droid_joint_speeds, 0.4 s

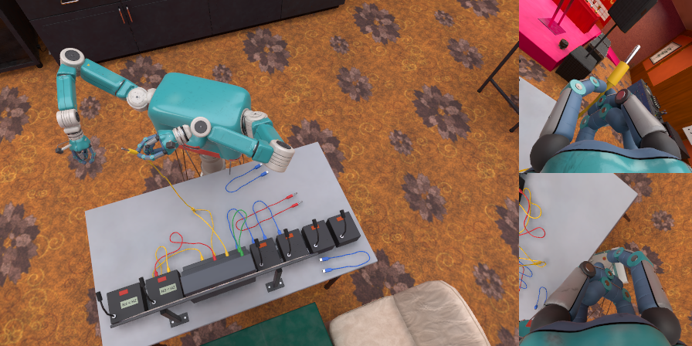R joints 67 118 -58 130 -69 60 5, 359 -409 291, 38 18 -91, -82 -39 -42, 0, tips 0 18 95, 12 0 123, 0 -16 67, -12 0 123. L joints 115 57 -57 108 -109 45 56, 432 -15 659, 64 -76 -9, 6 -7 100, 0, tips 0 -18 95, 7 0 121, 0 16 67, -7 0 121. Torso joints 502. Base. Camera 908 506 1659, -45 -11 -88, -27 96 1

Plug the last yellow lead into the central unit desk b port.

[0.00, 0.00, 0.00, 0.00, 0.00, 0.00, 0.00, 1.00, 0.000, 0.000, 0.000, 0.000, 0.000, 0.000, 0.000, 0.000, 0.000, 0.000, 0.000, 0.000, 0.09, -0.34, -0.12, -0.31, -0.32, 0.15, 0.17, 1.00, 0.000, 0.000, 0.000, 0.000, 0.000, 0.000, 0.000, 0.000, 0.000, 0.000, 0.000, 0.000, 0.000, 0.001, 0.000, 0.000]
